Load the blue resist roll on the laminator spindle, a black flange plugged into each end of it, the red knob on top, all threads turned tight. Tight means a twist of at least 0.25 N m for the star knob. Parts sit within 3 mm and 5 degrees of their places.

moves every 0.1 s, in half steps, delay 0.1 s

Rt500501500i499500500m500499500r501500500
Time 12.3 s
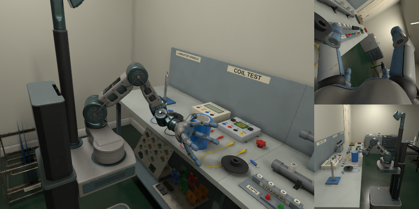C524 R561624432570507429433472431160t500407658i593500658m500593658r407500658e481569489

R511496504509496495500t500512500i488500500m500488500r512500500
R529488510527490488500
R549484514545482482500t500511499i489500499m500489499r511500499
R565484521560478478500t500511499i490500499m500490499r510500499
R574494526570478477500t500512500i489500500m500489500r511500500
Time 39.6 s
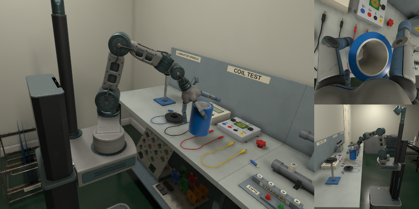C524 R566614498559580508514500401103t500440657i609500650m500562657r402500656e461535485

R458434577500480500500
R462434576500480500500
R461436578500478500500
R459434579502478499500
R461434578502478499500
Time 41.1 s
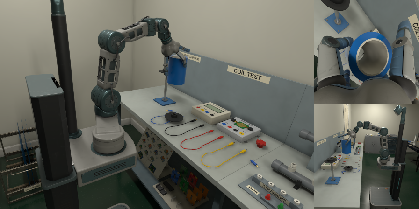C524 R534566561546580539565499424103t500440657i609500650m500562657r402500656e452534489

R480462541
R493482514
hold
hold
hold
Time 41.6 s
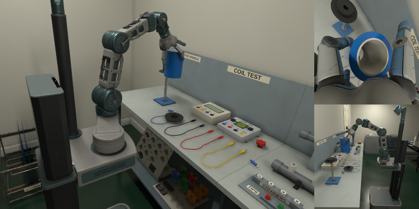C524 R531561569543580542570500429103t500440657i609500650m500562657r402500656e456535494

B500500502
B499500508
B497500517
B496500527
R493494498 B494500535
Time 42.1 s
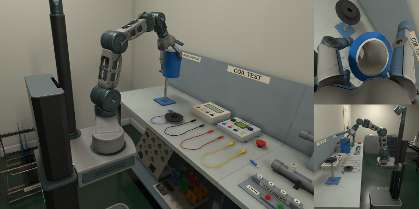C524 R526561571542580544573500431103t500440657i609500650m500562657r402500656e454535493

B493500542
R496494498500498500500 B492500549
R497494497 B491500556
B490499561
B489499566
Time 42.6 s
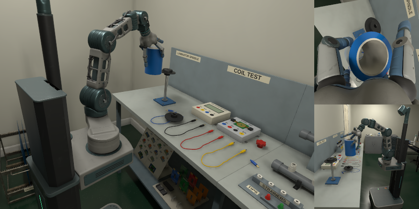C524 R495561582532580551585500447103t500440657i609500650m500562657r402500656e440535492

B489499571
R497494497 B488499575
B487499577
B487499579
B487499580
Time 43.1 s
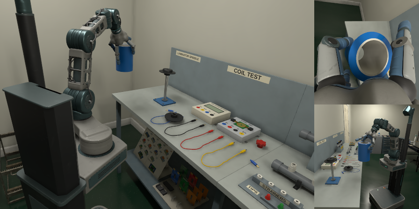C524 R446561586517580558596500473103t500440657i609500650m500562657r402500656e420535484

B487499580
B487499578
B488499576
B488499573
B489499569
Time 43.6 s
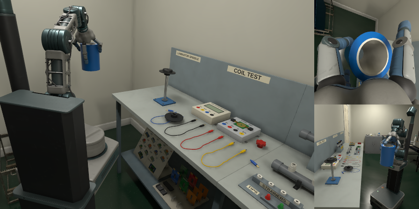C524 R395561575498580560600500503103t500440657i609500650m500562657r402500656e400535470

B490499564
R503494497 B490499559
B491499552
B493499545
R504494499 B494499538
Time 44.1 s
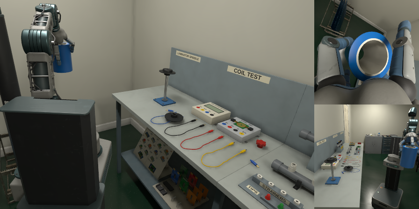C524 R360561556485580558597500526103t500440657i609500650m500562657r402500656e389535455

B495499530
B496499522
R503494500 B498499513
B500499505
R504496502 B508499502
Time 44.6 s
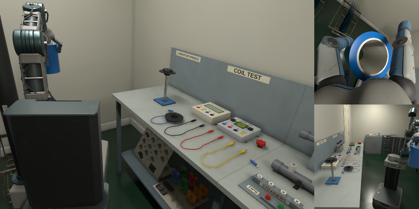C524 R348561548480580557594500535103t500440657i609500650m500562657r402500656e385535448

B522499502
B537500505
B547500509
B554500510
B556501510
